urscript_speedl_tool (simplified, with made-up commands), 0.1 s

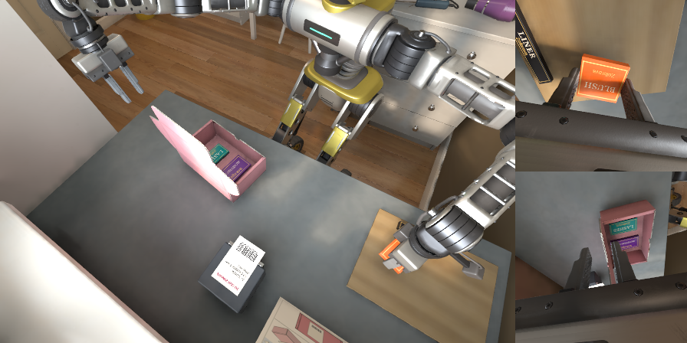R -338 438 486, 23 96 -16, 66 -4 75, 29. L 305 639 124, 0 100 0, -80 0 -60, 57. Base. Camera 1459, -4 87 49, 100 5 0

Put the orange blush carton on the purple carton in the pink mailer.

right: speedl(in_tool([0.000, 0.000, 0.000, 0.00, 0.00, 0.00]), a=5)
right: rq_move(187)
left: speedl(in_tool([-0.183, 0.088, -0.180, 0.02, 0.01, 0.81]), a=5)
left: rq_move(135)
set_base([0.000, 0.000, 0.00])
